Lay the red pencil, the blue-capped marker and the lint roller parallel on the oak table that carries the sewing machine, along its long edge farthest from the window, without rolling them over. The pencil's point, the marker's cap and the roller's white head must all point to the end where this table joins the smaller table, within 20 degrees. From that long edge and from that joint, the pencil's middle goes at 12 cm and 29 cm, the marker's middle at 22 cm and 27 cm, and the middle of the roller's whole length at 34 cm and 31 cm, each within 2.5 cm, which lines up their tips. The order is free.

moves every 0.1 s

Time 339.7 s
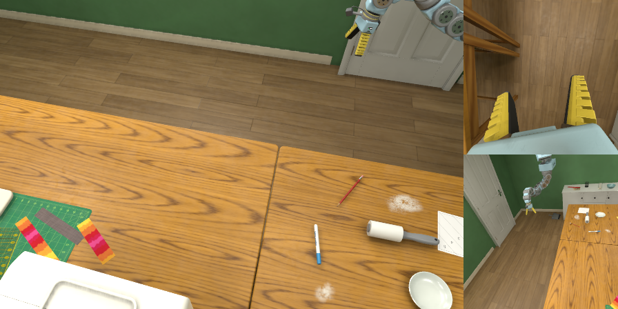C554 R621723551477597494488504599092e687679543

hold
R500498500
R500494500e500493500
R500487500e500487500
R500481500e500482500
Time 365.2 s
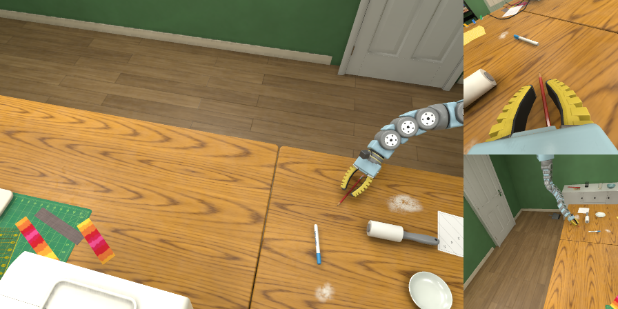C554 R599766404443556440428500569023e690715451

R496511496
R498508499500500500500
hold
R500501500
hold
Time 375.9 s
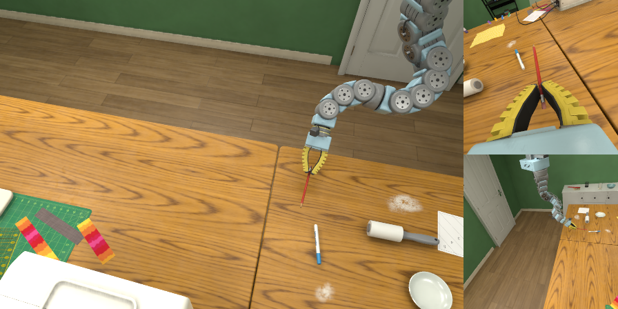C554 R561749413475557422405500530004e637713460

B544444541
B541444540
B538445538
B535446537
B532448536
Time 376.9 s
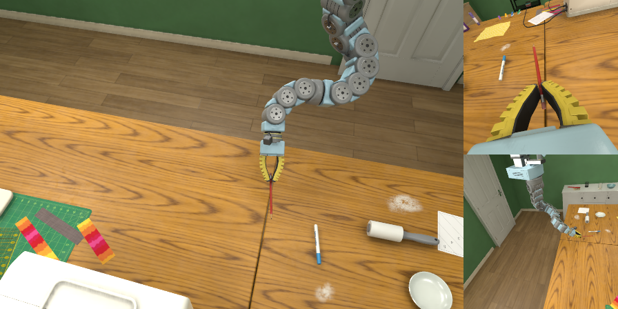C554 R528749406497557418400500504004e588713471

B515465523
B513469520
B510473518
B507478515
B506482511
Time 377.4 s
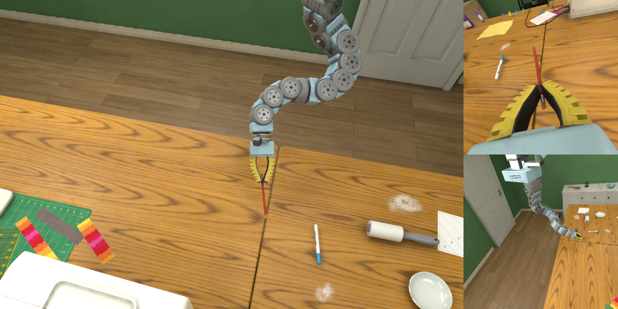C554 R522749405503557418400500497004e576713474

B505487508
B503492506
hold
B500497502
B502494504
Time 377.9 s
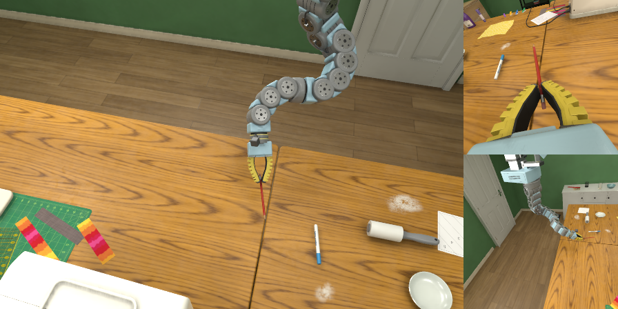C554 R521749405504557418400500495004e573713475

B504489507
B505483511
B507478514
B508473517
B508469521
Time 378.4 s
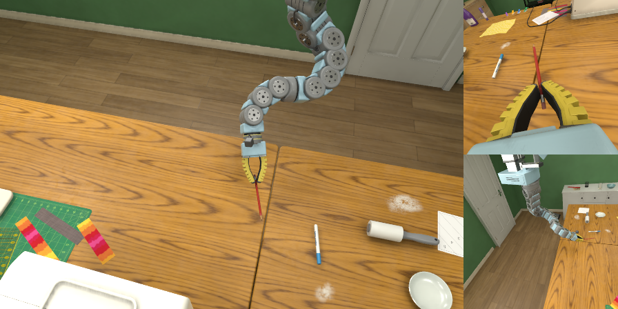C554 R516749405508557418401500490004e565713477

B509464524
B510459526
B510455528
B510451531
B510447533
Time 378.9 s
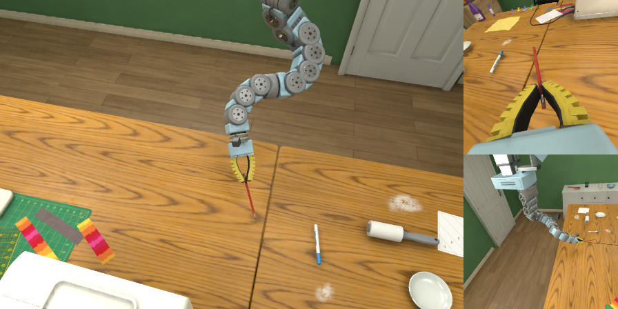C554 R507749406517557419402500479004e549713483

B509443535
B507439537
B506436539
B505433540
B502431541
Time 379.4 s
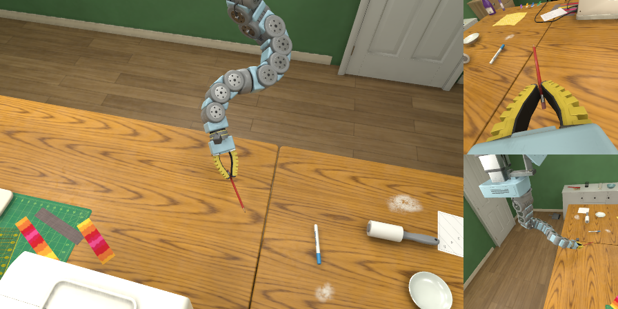C554 R493749410529557423406500465004e524713492

B500430541
B499428542
B496427543
B493428543
B491429543
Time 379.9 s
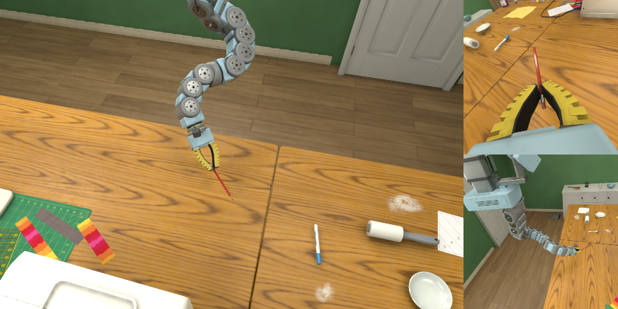C554 R478749419541557429413500450004e495713504

B489429542
B487431541
B484434540
B483437539
B483440538
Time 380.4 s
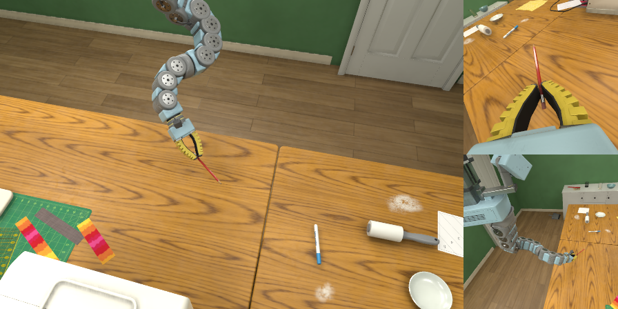C554 R464749431552557436422500437004e467713517

R500500499 B482443536
B481447534
B480452532
B481456530
B483460527
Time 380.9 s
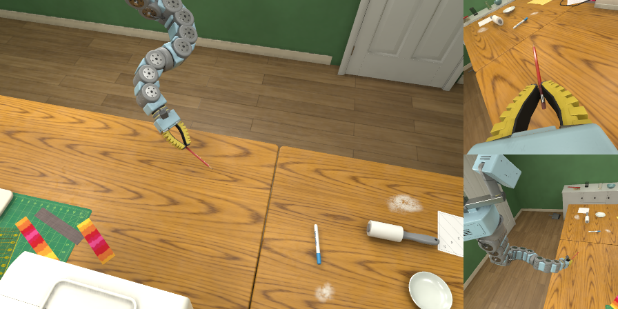C554 R452750443559557443431500428004e444713529

B483465524
B484470522
B487474519
B489478516
B490483512
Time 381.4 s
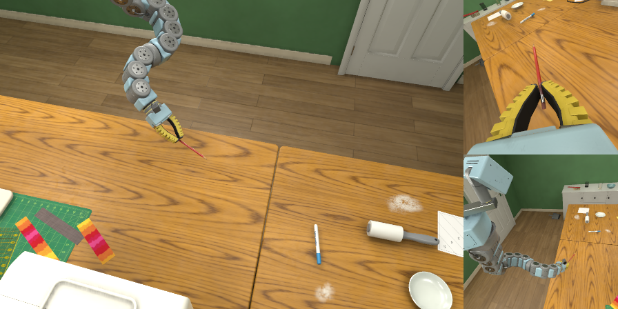C554 R446749451564557448436500423004e430713536

B492488509
B495492506
hold
hold
hold
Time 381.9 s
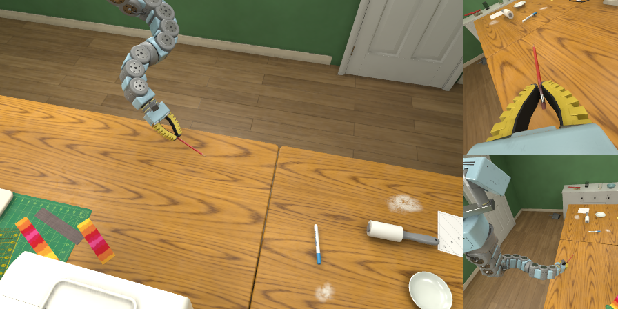C554 R445749453564557449437500422004e427713538

hold
hold
R503502500500495500500
R506504500501488501500
R508505499501483502500
R509506500501481502500
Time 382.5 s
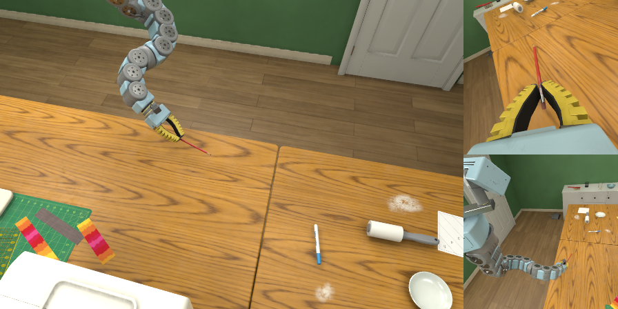C554 R447751453570558459450499414004e424715532

R508508500501480501500
R507511499501482501500
R505518501501486501500
R503524501501491501500
R501526500
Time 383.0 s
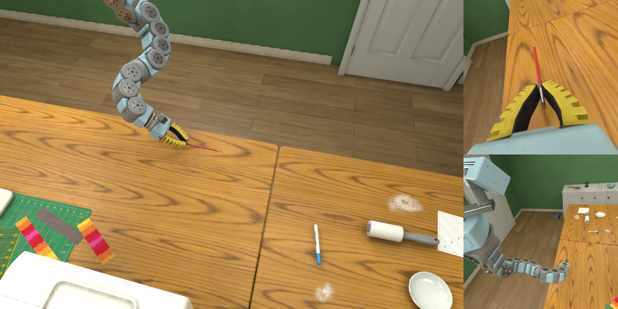C554 R451760453578560481476500403004e418719519

R499526500
R499521501
R499513500
R500506501
R500502501
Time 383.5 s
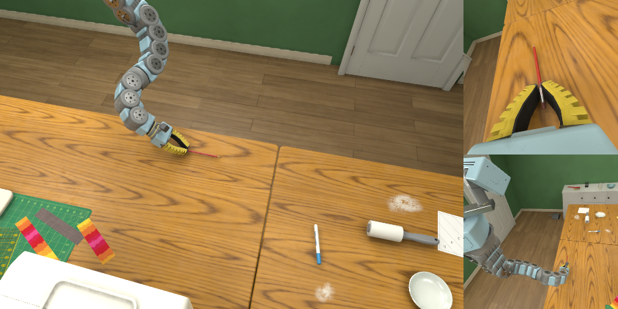C554 R451769453578560481477500403004e416723519

hold
hold
R500500500500500500530
hold
hold
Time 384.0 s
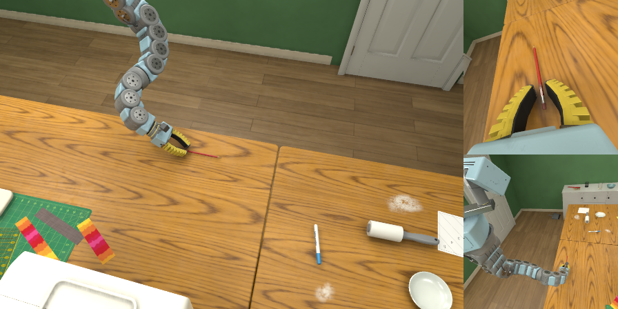C554 R451769453578560481477500403029e416723520

hold
R500499500
R498490500
R497479500
R497472500
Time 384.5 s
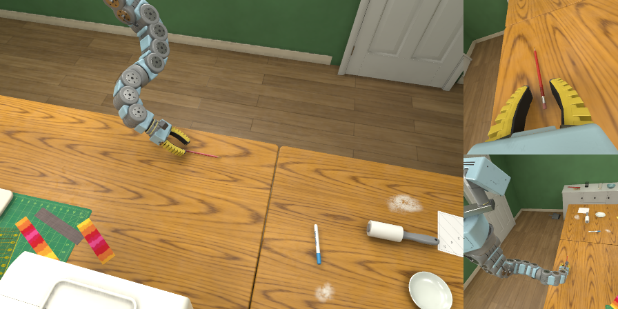C554 R450765453578560481476500403037e416721520

R500468499500502500500
R511472497500507499500e514488509
R525479495500512499500
R540488493499517498500
R550493490498521498500
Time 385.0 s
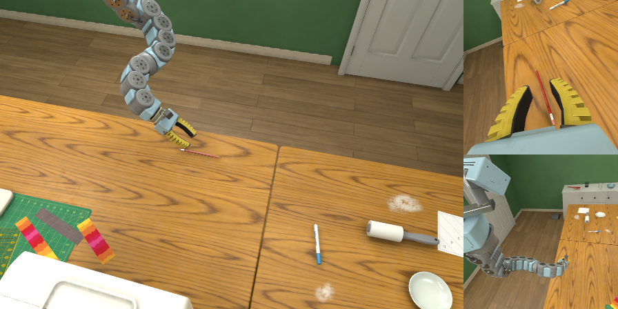C554 R460752451574559468460500408037e427714527

R553496492499522498500
R552496494499522499500e531493535
R546497497498519499500e520503530
R535497498497515499500e517499522
R520497499498509499500e512496513
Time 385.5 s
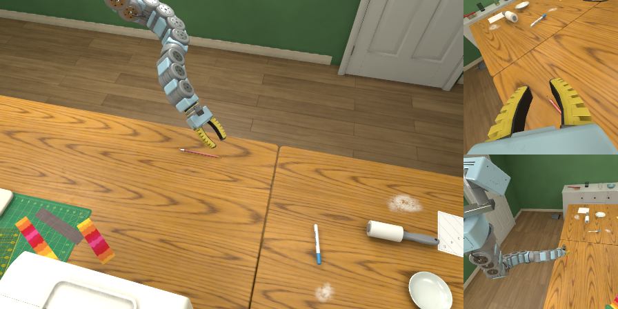C554 R485750448560557444431500427037e442711541

Re505498506
hold
hold
R501500500
B501502499
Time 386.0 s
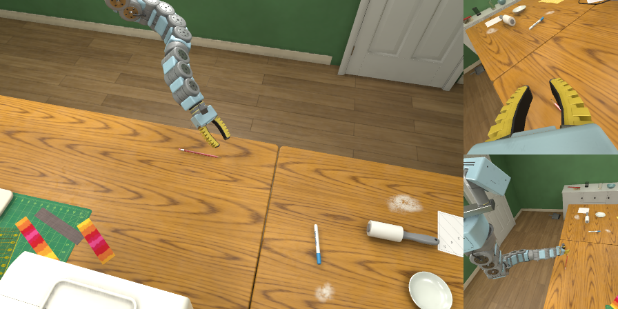C554 R487750448558557442429500429037e443710543

B504506496
B506510493
B508514490
B511518488
B513522486
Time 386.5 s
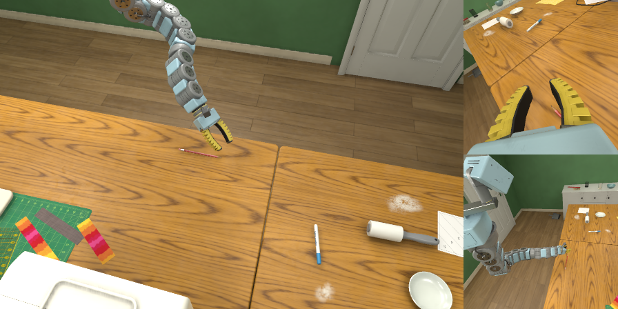C554 R490750443557557440427500431037e449710539

B515526483
B517530480
B518535478
B519538476
B521542474
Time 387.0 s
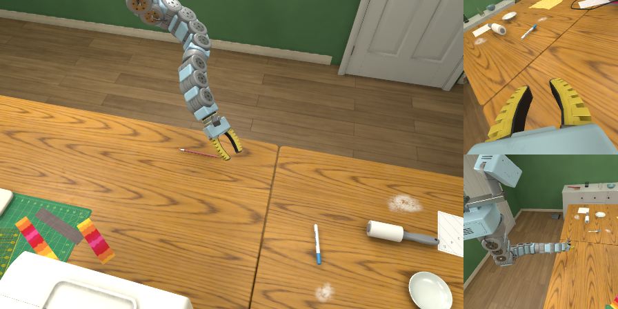C554 R498750432552557436422500437037e465710530

B522546472
R501500500 B522550470
B522553468
B522557467
B522560466
